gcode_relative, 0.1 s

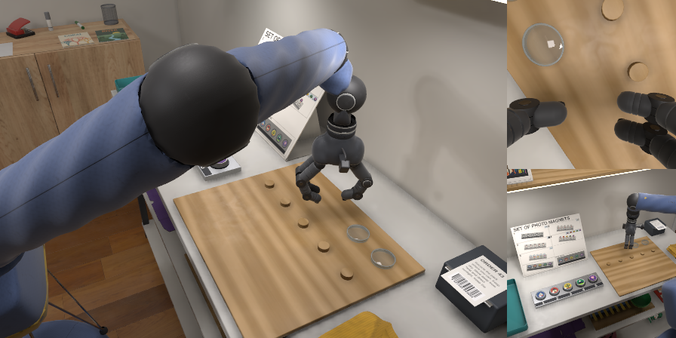R 825 -283 72, 0 1 -100, -87 50 1, 47, tips 0 -35 158, 15 34 160, -15 34 160. Base. Camera 338 -868 672, 36 74 -57, 90 -44 0

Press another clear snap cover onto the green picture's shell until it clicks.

G91 G1 X6.9 Y-20.8 Z-3.4 A0.0 B0.0 C0.0 S46.8
